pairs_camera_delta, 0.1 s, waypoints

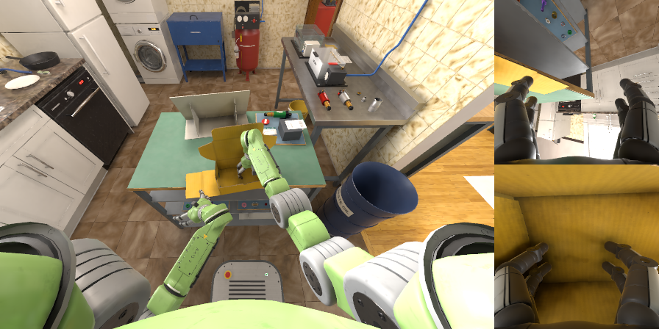R 18 45 868, -1 57 82, -98 15 -12, 84, tips 19 -50 146, 18 50 146, -18 50 146, -18 -51 146. L -243 187 723, -60 7 80, -58 66 -49, 126, tips 18 74 146, 18 -74 146, -18 -74 147, -18 74 146. Base. Head 0 54. Camera 1557, 0 -59 -81

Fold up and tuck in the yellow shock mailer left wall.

R: position x=+2 y=+12 z=+11 rotation rx=-1.0 ry=+0.3 rz=-0.2 grip=+1 thumb thumb_x=+0 thumb_y=+1 thumb_z=+0 index index_x=+0 index_y=+1 index_z=+0 middle middle_x=+0 middle_y=+1 middle_z=+0 ring ring_x=+0 ring_y=+1 ring_z=+1 | L: position x=-6 y=+15 z=+16 rotation rx=+1.6 ry=-2.8 rz=-0.4 index index_x=+0 index_y=+0 index_z=+0 middle middle_x=+0 middle_y=+0 middle_z=-1 ring ring_x=+0 ring_y=+0 ring_z=+0 | base forward=+0 left=+0 turn_left=+0.1
